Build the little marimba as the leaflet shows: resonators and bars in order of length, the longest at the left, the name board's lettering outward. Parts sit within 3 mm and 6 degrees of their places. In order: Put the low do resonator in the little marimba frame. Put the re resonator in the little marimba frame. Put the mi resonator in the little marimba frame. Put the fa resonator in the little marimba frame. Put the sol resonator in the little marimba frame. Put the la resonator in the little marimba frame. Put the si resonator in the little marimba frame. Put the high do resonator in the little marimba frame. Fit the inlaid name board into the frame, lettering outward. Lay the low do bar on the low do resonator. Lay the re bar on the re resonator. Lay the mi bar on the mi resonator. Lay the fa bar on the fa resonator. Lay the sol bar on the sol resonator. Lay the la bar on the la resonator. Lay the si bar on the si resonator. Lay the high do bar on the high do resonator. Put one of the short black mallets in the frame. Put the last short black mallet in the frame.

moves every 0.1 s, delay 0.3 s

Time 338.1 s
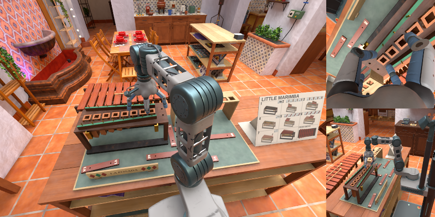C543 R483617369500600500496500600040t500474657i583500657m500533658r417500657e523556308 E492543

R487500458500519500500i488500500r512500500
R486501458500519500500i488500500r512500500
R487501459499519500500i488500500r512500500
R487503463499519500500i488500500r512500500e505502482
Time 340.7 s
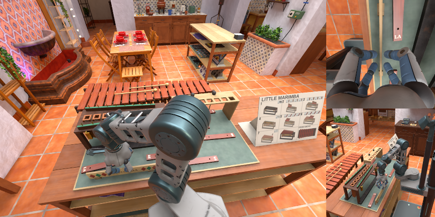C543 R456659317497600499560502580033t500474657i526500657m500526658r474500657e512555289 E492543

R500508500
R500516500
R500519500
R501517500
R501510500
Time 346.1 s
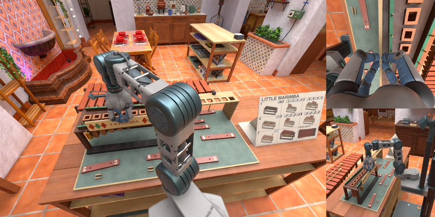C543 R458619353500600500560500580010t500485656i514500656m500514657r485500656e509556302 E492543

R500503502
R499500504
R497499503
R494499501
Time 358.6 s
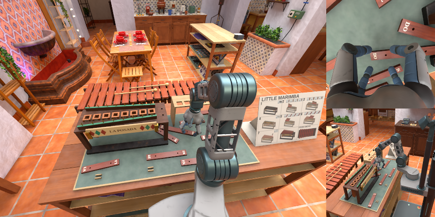C543 R544670380500600499453501588066t500458657i543500657m500543657r457500657e548559325 E492543

R500500500r496500501
Rm500502500
hold
R500504500
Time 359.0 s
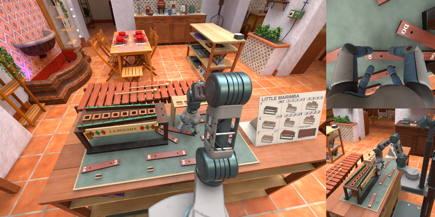C543 R542672380500600500448500586066t500457657i542500657m500542658r458500658e548560326 E492543

R500511500
R500515500
R500515500
R500511500
hold
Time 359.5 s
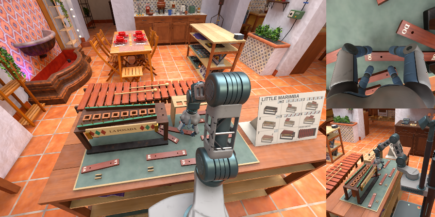C543 R542675380500600500449500586068t500457658i543500658m500544657r457500658e547561328 E492543

hold
hold
Rt500505500i495500500m500495500r505500500
hold
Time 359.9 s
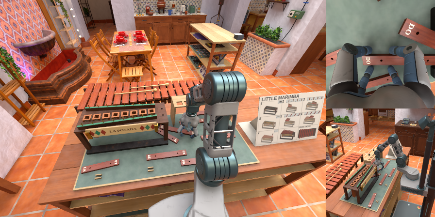C543 R542678380500600500449500586068t500457658i543500658m500544657r457500658e547562330 E492543

Rt500505500i495500500m500495500r505500500
Rt500505500i495500500m500495500r505500500
Rt500505500i495500500m500495500r505500500
Rt500505500i495500500m500495500r506500500
Rt500505500i495500500m500495500r506500500
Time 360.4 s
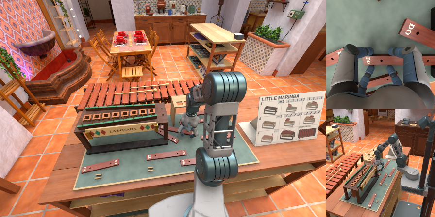C543 R542678380500600500449500586058t500462658i538500657m500539657r461500658e547562330 E492543

Rt500501500i499500500m500501500r506500500
Rt500504499i494500498m500493498r508500498
Rt500512495i482500493m500481493r519500492
Rt500519492i472500487m500471487r530500486
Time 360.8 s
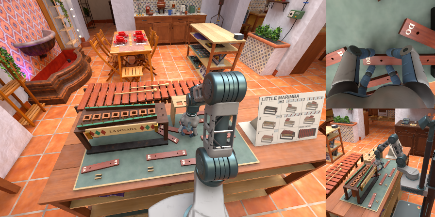C543 R543678381500600500449500586049t500467658i534500658m500535658r464500658e547561330 E492543

Rt500520491i470500486m500470486r530500485
Rr529500486
Ri472500486
Rt500518492
hold
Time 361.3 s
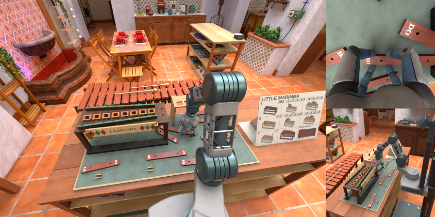C543 R542678380500600500449500586044t500469657i531500657m500532657r468500657e547562330 E492543

R500499500
R501490500
R504482499
R513481496
R525485494
R537485491
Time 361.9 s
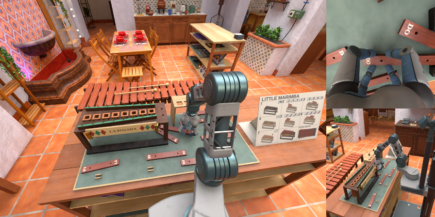C543 R543675380500600500449500586044t500469657i531500657m500532657r468500657e548560327 E492543

R542482489
R537475490
R527466493
R514456496
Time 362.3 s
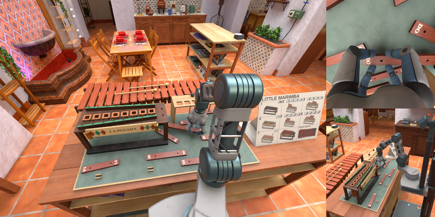C543 R557668377500600500449500586044t500469656i531500657m500532657r468500657e555558320 E492543

R504450499
R497447500
R492446500
R484447498
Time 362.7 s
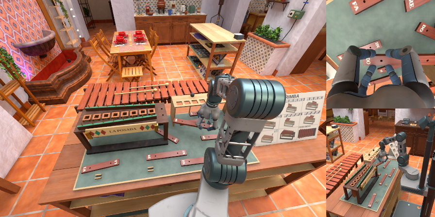C543 R564650375500600500449500586044t500469656i531500657m500532657r468500657e557556309 E492543

R475451497
R466459496500503500500
R460468495500506500500
R455478494499511500500
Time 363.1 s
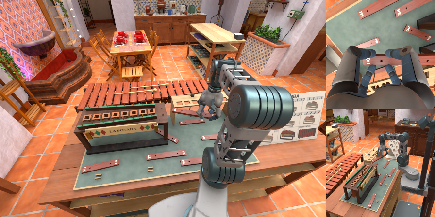C543 R558628374500600500449500586044t500469656i531500657m500532657r468500657e554555302 E492543

R452486494499516501500
R448493494500516501500
R446497493500514500500
R444500492500512500500
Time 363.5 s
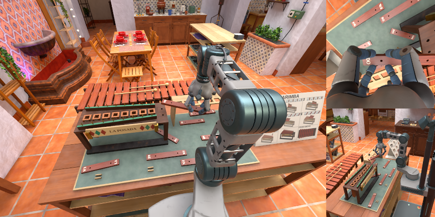C543 R540618371500600500463500593044t500469656i531500657m500532657r468500657e548556299 E492543

R445500492500512500500
R446500492500512501500
R445500492500511501500
R445500492500511501500
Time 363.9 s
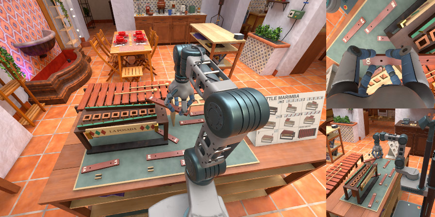C543 R517617368501600500482500598044t500469656i531500657m500532657r468500657e539556299 E492543

R445500492500512500500
R445500492500512500500
R445501492500511501500
R445500492501511501500e474501510
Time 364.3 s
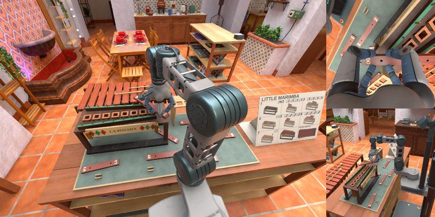C543 R494617364501600500499500600044t500469656i531500657m500532657r468500657e529555302 E492543

R446500493501512501500
R446500492500512501500
R445500492500512501500
R445500492501512501500
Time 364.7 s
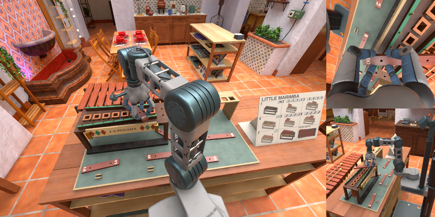C543 R470617361500600500517500599044t500469656i531500657m500532657r468500657e516556306 E492543

R445501493501512501500
R445501492500511500500
R445500492500511500500
R445500492501512501500
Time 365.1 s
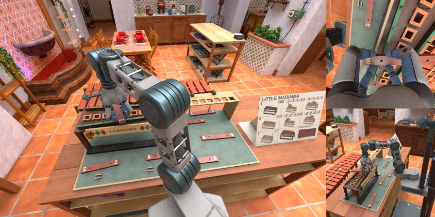C543 R446618357500600500534500594044t500469656i531500657m500532657r468500657e500559310 E492543

R446500492501512501500
R447500493501511501500
R451500494501510501500
R465504495500507501500
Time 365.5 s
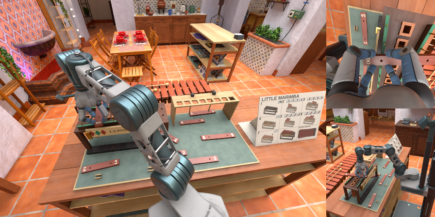C543 R423618353500600499550500587044t500469656i531500657m500532657r468500657e480567313 E492543

R480508497500504500500e478519499
R492506500e491508497
R497501500501501501500e498501498
R500499500501500501500m501471485e502498499
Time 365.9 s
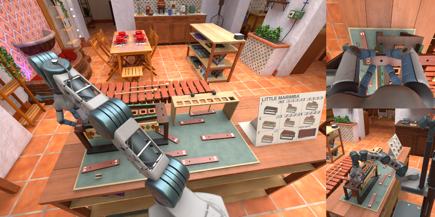C543 R408620351501600499559500581044t500469656i531500657m500532657r468500657e464579314 E492543

Re501498499
hold
hold
hold
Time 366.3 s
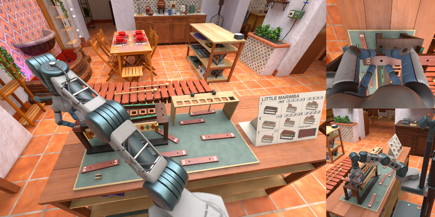C543 R407620351500600500559500580044t500469656i531500657m500532657r468500657e464579314 E492543

hold
R500504501
R500509500500501500500
R500512500
R500512500
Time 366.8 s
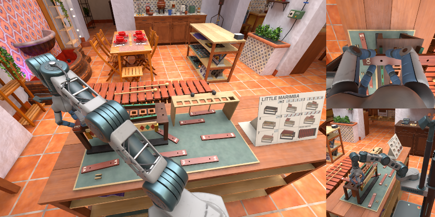C543 R407620351500600500559500580044t500469656i531500657m500532657r468500657e464579313 E492543

R500508500
hold
hold
hold
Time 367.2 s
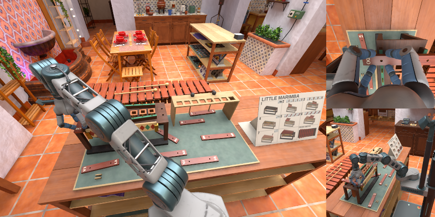C543 R407625351500600500560500580044t500469656i531500657m500532657r468500657e465577313 E492543

Rt500509497i485500494m500485494r515500494
Rt500501500i501500500m500499500r501500500
Rt500498500i502500500m500502500r498500500
Rt500496500i504500500m500504500r496500500
Rt500496500i504500500m500504500r496500500
hold
Rm500501500
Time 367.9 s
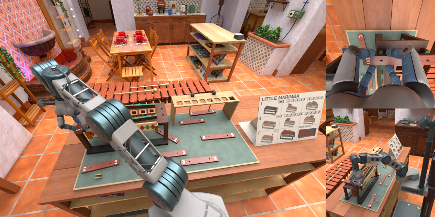C543 R407626351500600500560500580050t500466657i534500657m500535657r465500657e466577312 E492543

Rt500498500i502500500m500501500
Rt500498500r499500500
Rm500501500
Rt500499500i501500500
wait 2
R503488500t500495500i505500500m500505500r495500500
R508477499
R521479498
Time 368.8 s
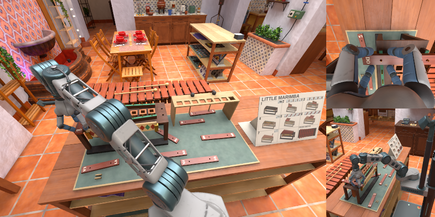C543 R407625351500600500560500580058t500461657i539500657m500539657r461500658e466577312 E492543

R533488497
R546494495
R554498493
R558500492
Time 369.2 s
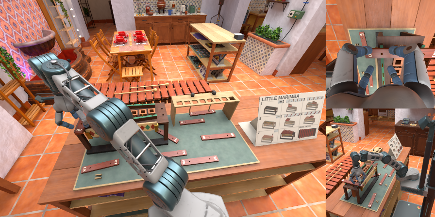C543 R413618351500600500560500580068t500457657i543500657m500543657r457500658e473570310 E492543

R558500492
R558500493
R558500493
R558500493
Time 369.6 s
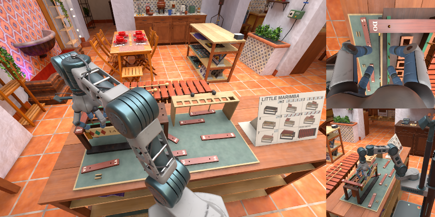C543 R435618348499600501560500580068t500457657i543500657m500543657r456500658e494558301 E492543

R557500493
R557501493
R557503493
R556508494
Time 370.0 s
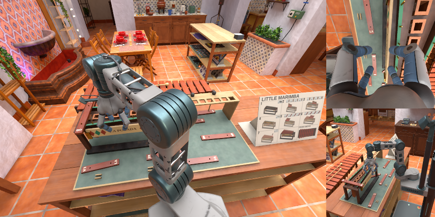C543 R456618346499600501560500580068t500457657i543500657m500543657r456500658e508556294 E492543

R555515494
R550525494499499499500
R544533495
R535542496
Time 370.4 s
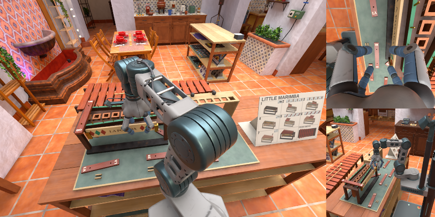C543 R483620343499600501560500580068t500457657i543500657m500543657r456500658e525558281 E492543

R525546497
R514538498
R506525499
R502518499
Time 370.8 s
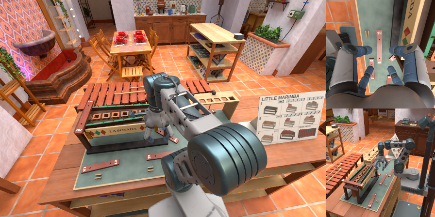C543 R500636341499600500559501581068t500457657i543500657m500543657r456500658e531560276 E492543

R501517500
R501518500e492497504
R501518500e471495499
R500519500e453493497
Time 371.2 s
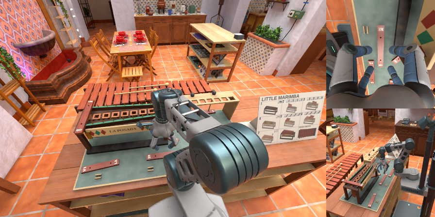C543 R503647340500600500559500580068t500457657i543500657m500543657r456500658e530560278 E492543

R500522499e454493502
R501523499e467494509
R501523500e478495513
R500523500e484496516
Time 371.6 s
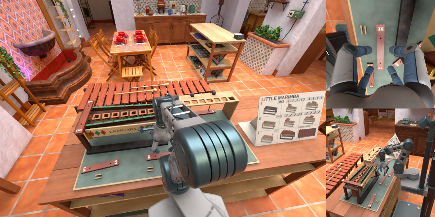C543 R504656341500600500559501580068t500457657i543500657m500543657r456500658e515557279 E492543

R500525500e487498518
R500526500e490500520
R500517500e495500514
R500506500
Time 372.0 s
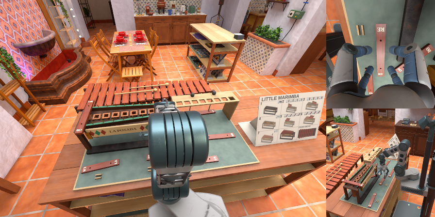C543 R504666340500600500559501580068t500457657i543500657m500543657r456500658e507555286 E492543

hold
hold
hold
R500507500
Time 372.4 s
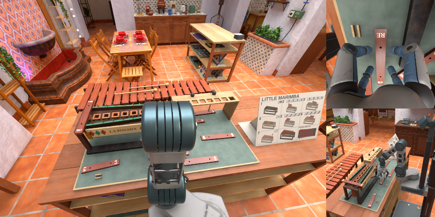C543 R504672340500600500559500580068t500457657i543500657m500543657r456500658e506556290 E492543

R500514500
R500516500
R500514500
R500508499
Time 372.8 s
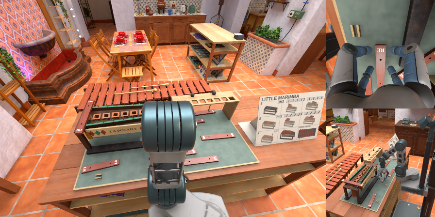C543 R504674340500600500559500580068t500457657i543500657m500543657r456500658e506556293 E492543

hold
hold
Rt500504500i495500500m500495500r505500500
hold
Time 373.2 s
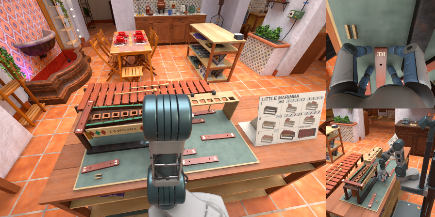C543 R504678340500600500559500580068t500457657i543500657m500543657r456500657e505556296 E492543

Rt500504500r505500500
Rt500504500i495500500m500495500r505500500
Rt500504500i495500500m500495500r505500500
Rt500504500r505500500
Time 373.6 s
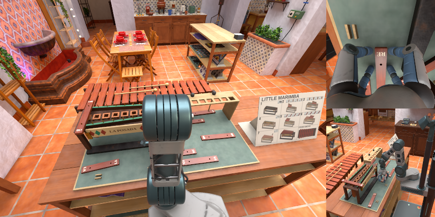C543 R504678340500600500559500580059t500461657i539500657m500539657r460500658e505556296 E492543

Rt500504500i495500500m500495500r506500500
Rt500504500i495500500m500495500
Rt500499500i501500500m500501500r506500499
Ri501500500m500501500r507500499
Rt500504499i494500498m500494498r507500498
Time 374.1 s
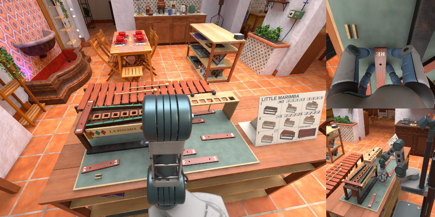C543 R504678340500600500559500580050t500465658i534500658m500534658r464500658e505556296 E492543

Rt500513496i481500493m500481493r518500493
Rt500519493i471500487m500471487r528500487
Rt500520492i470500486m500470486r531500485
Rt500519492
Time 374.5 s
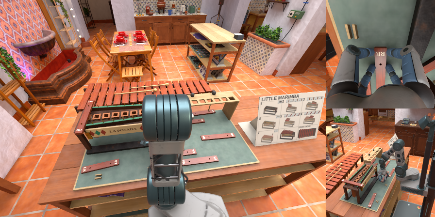C543 R504678340500600500559500580047t500467657i532500657m500532657r466500658e505556296 E492543

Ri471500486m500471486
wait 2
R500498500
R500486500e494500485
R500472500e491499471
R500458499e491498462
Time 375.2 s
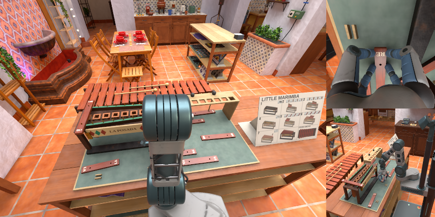C543 R504678340500600500559500580044t500468656i531500657m500531657r468500657e506556296 E492543

R501448501e493498461
R501444501
R499444500
R496444501
